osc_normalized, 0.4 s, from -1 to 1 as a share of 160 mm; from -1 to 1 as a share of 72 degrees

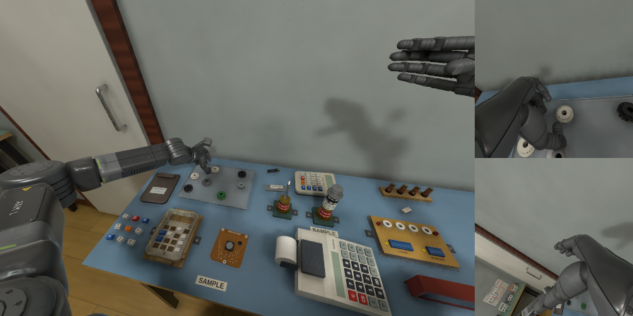R 461 -113 505, -19 98 -3, 98 19 -1, 96, tips 15 -12 123, 21 106 124, 4 106 125, -13 107 122, -28 104 102. L 583 350 36, 18 -35 -92, -89 -46 0, 26, tips 16 -19 106, 16 -76 107, 6 -44 74, -10 -41 66, -21 -39 60. Camera 103 32 568, 70 28 -65, 36 -93 -2

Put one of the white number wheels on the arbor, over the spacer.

[0.000, 0.000, 0.000, 0.000, 0.000, 0.000, -1.00, 0.000, 0.000, 0.000, 0.000, 0.000, 0.000, 0.000, 0.000, 0.000, 0.000, 0.000, 0.000, 0.000, 0.000, 0.000, 0.047, -0.076, -0.094, 0.000, 0.000, 0.000, 0.45, 0.000, 0.000, 0.000, 0.000, 0.000, 0.000, 0.000, 0.000, 0.000, 0.000, 0.000, 0.000, 0.000, 0.000, 0.000]
